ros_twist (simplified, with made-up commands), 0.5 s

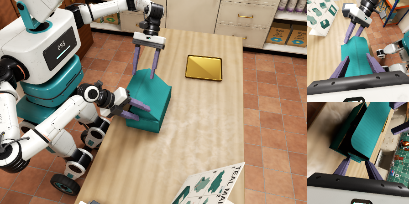R 522 -75 112, 56 45 -70, 61 34 71, 58. L 479 60 202, 0 -58 -81, -100 -3 3, 69. Base. Camera 793 -677 889, -23 64 -73, 94 34 -1

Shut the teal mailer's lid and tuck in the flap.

right_twist: {linear: {x: 0.001, y: 0.000, z: -0.004}, angular: {x: 0.00, y: 0.00, z: 0.00}}
right_gripper: {position: 0.058}
left_twist: {linear: {x: 0.001, y: -0.024, z: -0.076}, angular: {x: 0.05, y: -0.38, z: 0.04}}
left_gripper: {position: 0.053}
cmd_vel: {linear: {x: 0.000, y: 0.000}, angular: {z: 0.000}}
